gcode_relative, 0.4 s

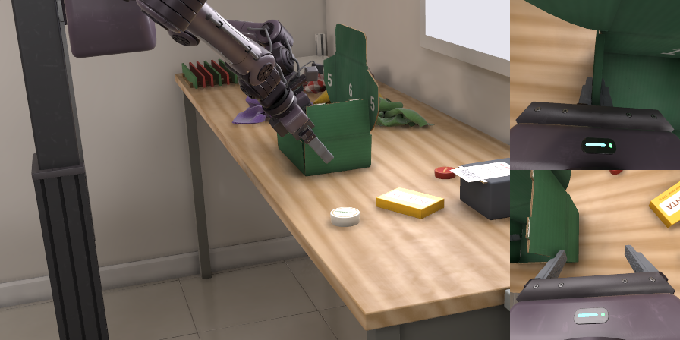R 427 -247 99, 60 20 -78, 5 -98 -21, 106. L 515 68 26, 39 -1 -92, -2 -100 0, 9. Base. Camera -52 -1795 585, 20 93 -31, 97 -24 -7

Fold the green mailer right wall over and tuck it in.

T1 G91 G1 X61.6 Y38.0 Z32.8 A-2.1 B6.0 C0.1 S110.0
T2 G91 G1 X0.3 Y-0.2 Z-0.2 A0.0 B0.0 C0.0 S4.2
